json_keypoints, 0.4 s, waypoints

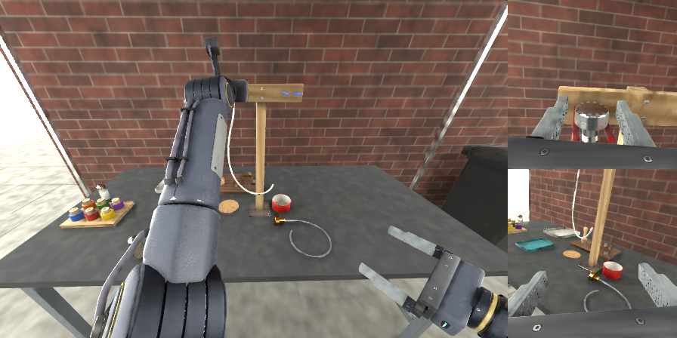R 254 -313 238, 89 44 -7, 44 -86 25, 110. L 626 -34 536, 97 -23 5, -23 -97 0, 58. Camera 61 -14 553, 88 -13 -46, -15 -99 0
{"right": {"points": [146.9, -366.1, 246.1, 225.4, -257.2, 221.3, 283.1, -369.1, 254.1]}, "left": {"points": [508.9, -6.3, 529.8, 616.7, -71.4, 536.5, 634.4, 4.1, 536.3]}}

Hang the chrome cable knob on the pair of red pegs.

{"right": {"points": [147.1, -366.1, 246.0, 225.6, -257.3, 221.2, 283.3, -369.1, 254.0]}, "left": {"points": [493.2, -1.9, 530.7, 599.7, -72.4, 537.2, 619.9, 13.9, 537.0]}}
